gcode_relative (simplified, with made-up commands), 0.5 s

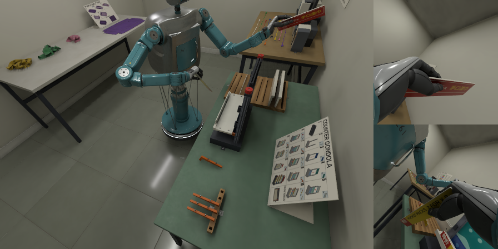R 352 -108 967, 5 62 -78, 7 78 62, 0, tips 16 37 124, 25 53 125, 6 52 125. L 641 405 1227, 88 44 18, 47 -75 -47, 0, tips 15 -39 124, 24 -53 126, 7 -54 125. Base. Camera 1013 -859 1600, -50 45 -74, 72 70 -5

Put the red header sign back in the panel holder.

T2 G91 G1 X41.8 Y47.0 Z-43.7 A-16.1 B0.1 C-13.0 S0.0
